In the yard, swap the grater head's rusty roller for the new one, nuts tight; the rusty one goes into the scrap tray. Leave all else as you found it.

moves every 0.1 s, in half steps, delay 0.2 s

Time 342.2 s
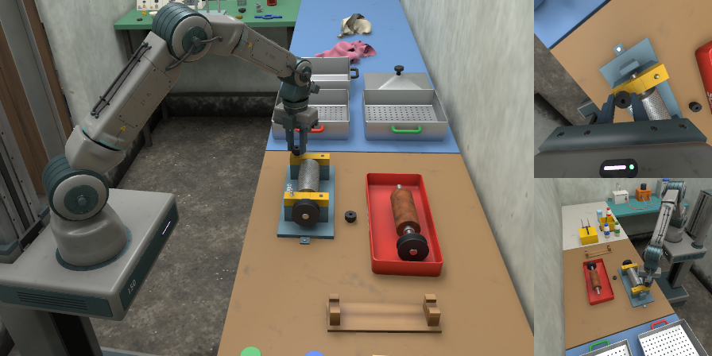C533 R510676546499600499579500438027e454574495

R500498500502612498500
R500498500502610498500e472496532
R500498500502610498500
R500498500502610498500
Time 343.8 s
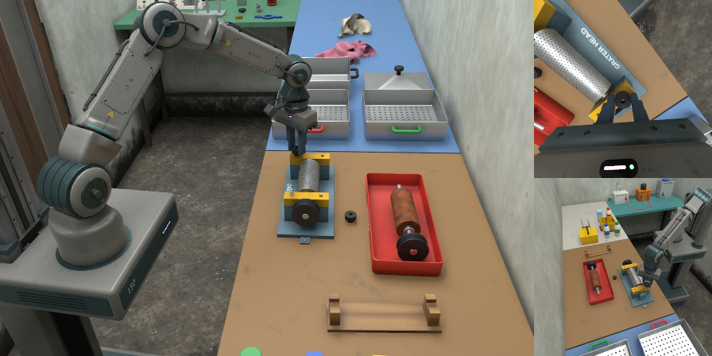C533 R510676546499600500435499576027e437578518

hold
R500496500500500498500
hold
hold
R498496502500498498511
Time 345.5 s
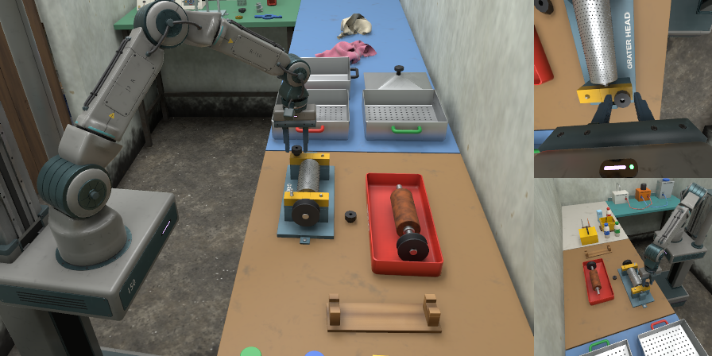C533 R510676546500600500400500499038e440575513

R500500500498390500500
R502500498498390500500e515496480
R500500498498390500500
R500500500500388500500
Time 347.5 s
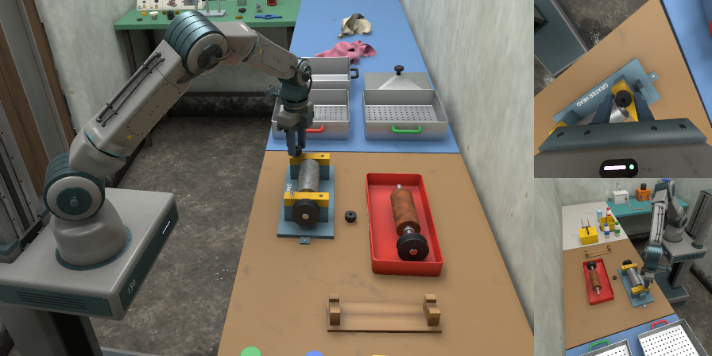C533 R510676546501600500549500587038e462576484

R500500500500390500500
R500500500498398500500
R500500500500436500500
R500500498500476500500
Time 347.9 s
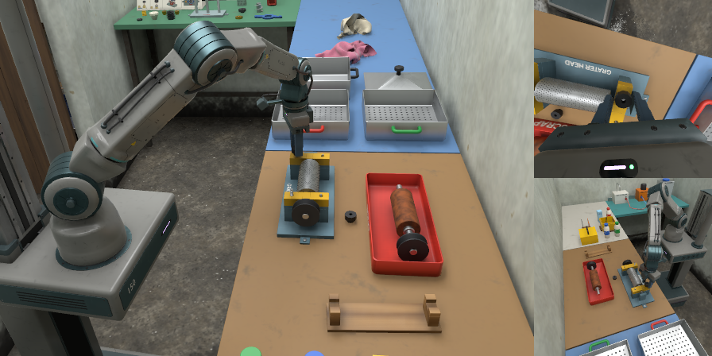C533 R510675546500600500468500595038e467580479

hold
R500500500
R500500500500502500461
R500500500
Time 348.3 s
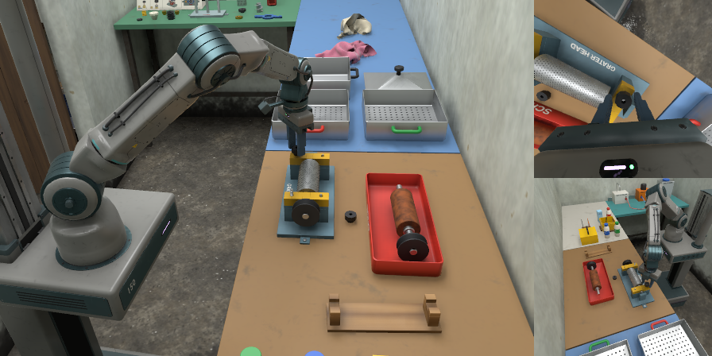C533 R510675546500600500450500587038e469581477

hold
hold
R500500498500508500500
R500500500500546500500
R500500500500588500500
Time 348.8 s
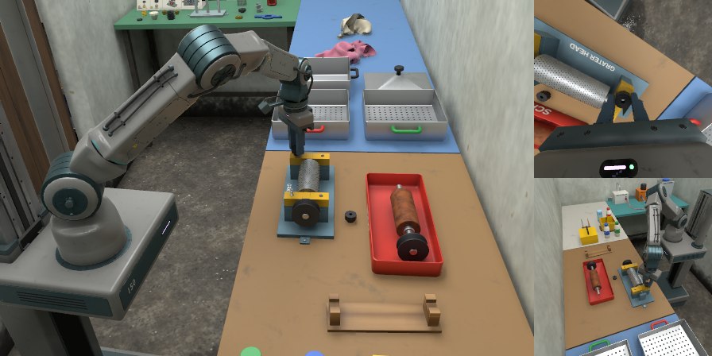C533 R510676546500600500451500587027e469581477

R500500500502608500500
R500500500502612500500
R500500500502612500500
R500500500502610500500
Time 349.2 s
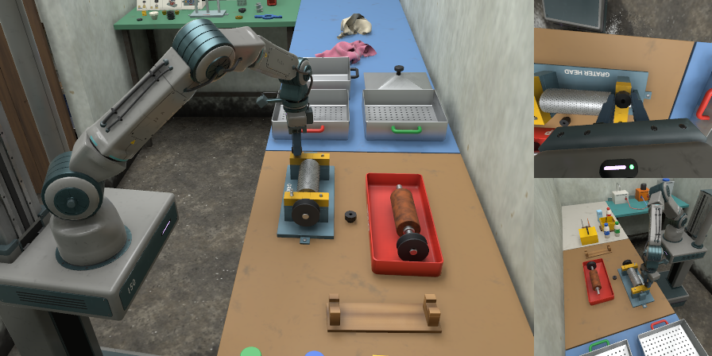C533 R510676546500600500503500600027e466579481

R500500500502610500500
R500500500504612499500
R500500500504612497500
R500500500502610498500
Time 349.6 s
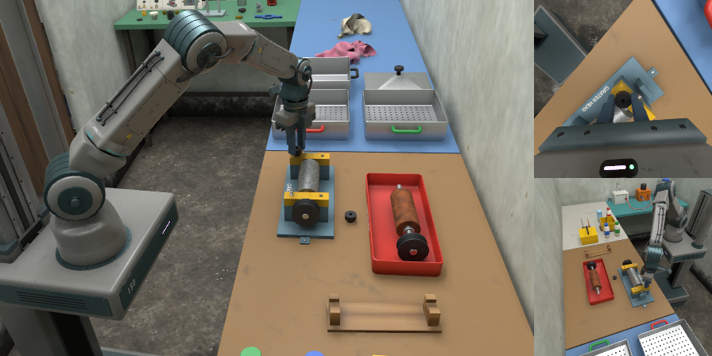C533 R510676546500600499577501564027e461576486

R500500500502610498500
R500498500502612498500
R500498500502612498500
R500498500502610498500
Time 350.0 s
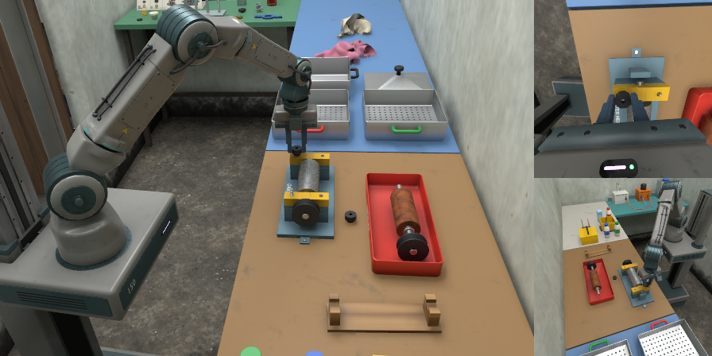C533 R510676546499600500599500486028e457574492

R500498500502610498500e474496530
R500498500502610498500
R500498500502610498500
R500498500502612498500
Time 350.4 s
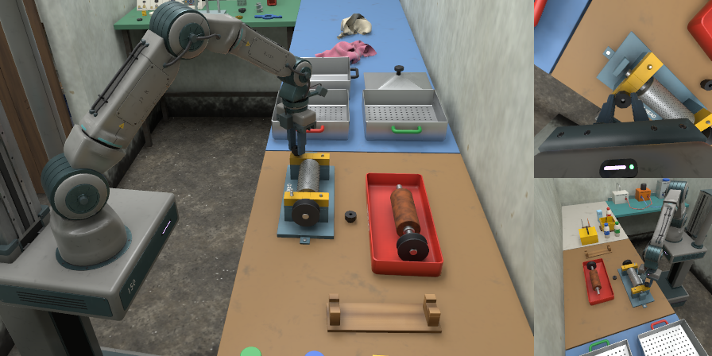C533 R510676546499600500556500417027e452573498

R500498500502612498500
R500498500502610498500
R500498500502610498500
R500498502502612498500
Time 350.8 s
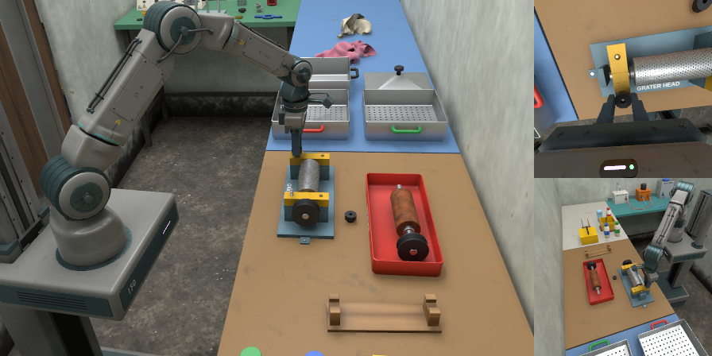C533 R510676546499600499475499403027e447573504

R500498502502612498500
R500498502502610498500
R500498502502610498500
R500498502502610498500
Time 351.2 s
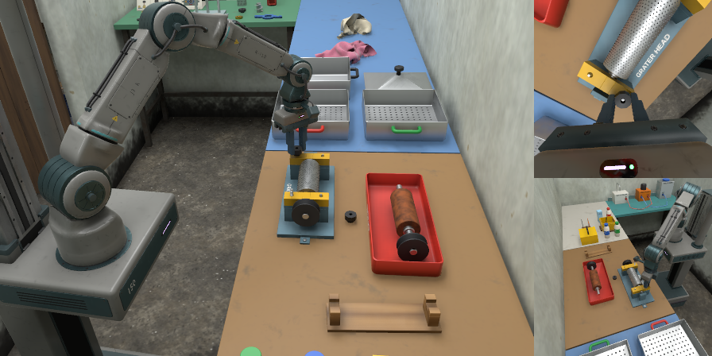C533 R510676546499600499411499454027e443575509

R500498502501610496500
R500498502501612496500e472510532
R500498502501612496500
R500498502502602498500
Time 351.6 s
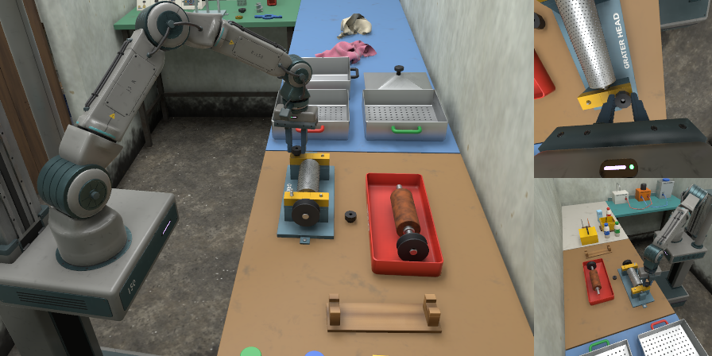C533 R510676546499600499406499534028e439577515

R500496502502564498500
hold
hold
hold
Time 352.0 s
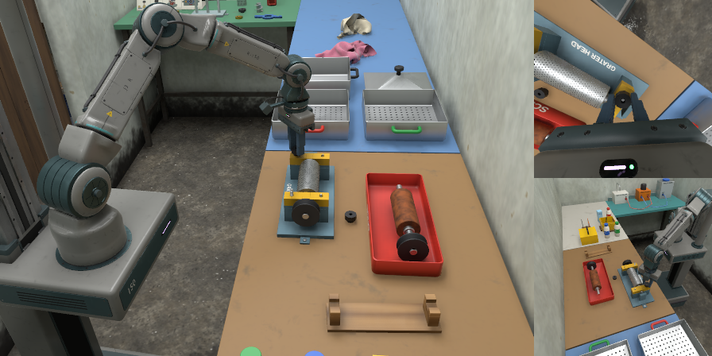C533 R510676546499600500450500586027e436579520

R500496502502500498511
hold
hold
hold
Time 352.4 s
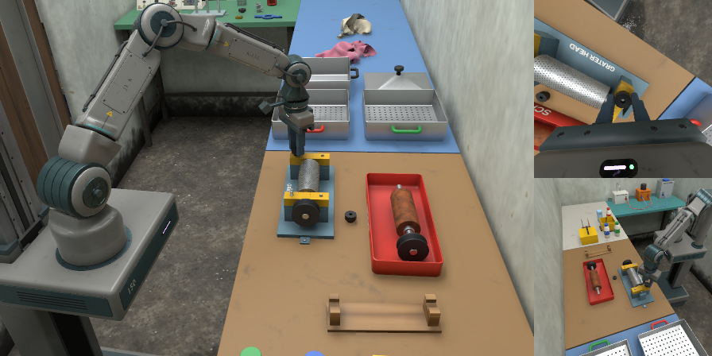C533 R510676546499600500452500588038e435579520

R500502498500474498500
R500502498498430498500
R500500498498400500500
R500500500498390500500
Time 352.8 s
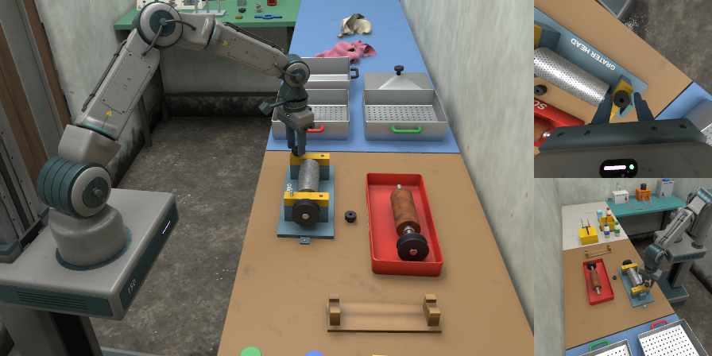C533 R510676546501600500439500579038e435578520

R500500500498388500500
R500500500498388500500
R502500498500390500500
R500498498500390500500
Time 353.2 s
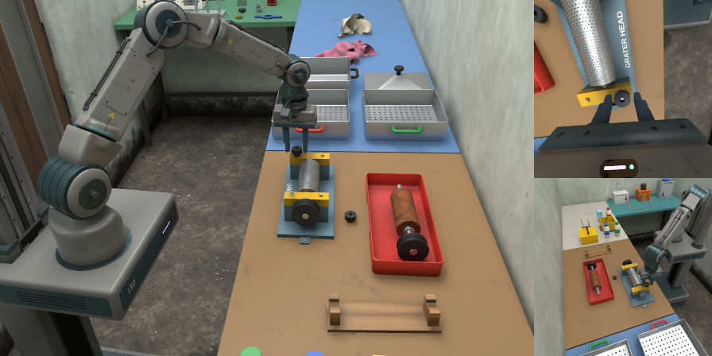C533 R510676546500600500400500509038e439576514

R500498498498390500500
R500500500498390500500
R500500500498390500500
R500500498500388500500
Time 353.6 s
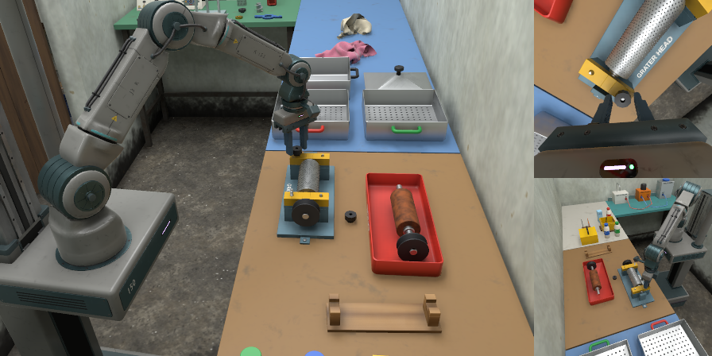C533 R510676546500600500426500432038e444574508

R500500500500388500500
R500500500498390500500
R500500500498390500500e516500482
R500500498498390500500
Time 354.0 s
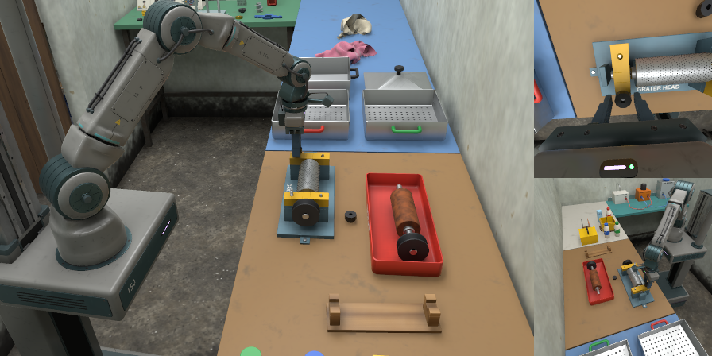C533 R510676546500600500502500400038e448573502

R500500500498390500500
R500500500500390500500
R500500498500388500500
R500500498498388500500
